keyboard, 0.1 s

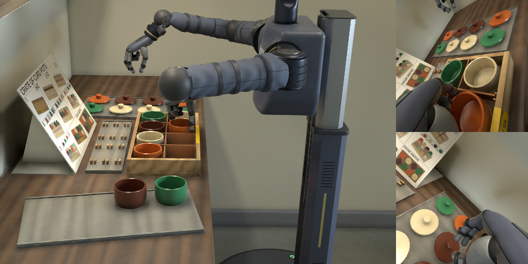R -227 610 2196, -1 100 -1, -98 -1 -19, 15, tips 15 32 125, 24 61 125, 6 62 125, -10 40 66, -21 39 60. L -41 692 1819, -1 100 0, 71 1 -70, 53, tips 15 -1 125, 15 -93 126, 7 -45 62, -10 -43 56, -22 -42 51. Base. Camera 762, 1 37 93, 100 -2 0

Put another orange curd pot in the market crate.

L> d1 f3 s1 x15
